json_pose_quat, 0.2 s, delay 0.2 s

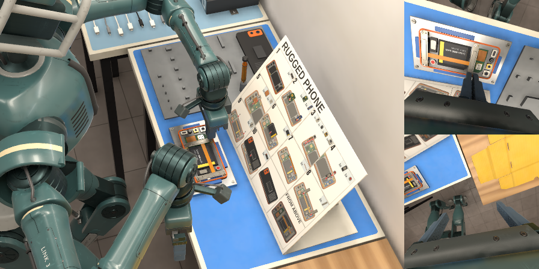R 300 -328 253, 0 0 -100, 0 -100 0, 110. L 433 46 48, 0 0 -100, -15 99 0, 3. Base. Camera 233 -949 1360, 11 60 -79, 99 -14 2
{"right": {"position": [0.300, -0.328, 0.253], "rotation": [0.000, -1.000, 0.000, 0.000], "gripper": 0.110}, "left": {"position": [0.433, 0.046, 0.048], "rotation": [0.000, 0.077, -0.997, 0.000], "gripper": 0.003}, "base": [0.000, 0.000, 0.000]}

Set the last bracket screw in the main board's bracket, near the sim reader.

{"left": {"position": [0.434, 0.045, 0.045], "rotation": [0.000, 0.078, -0.997, 0.001], "gripper": 0.001}}
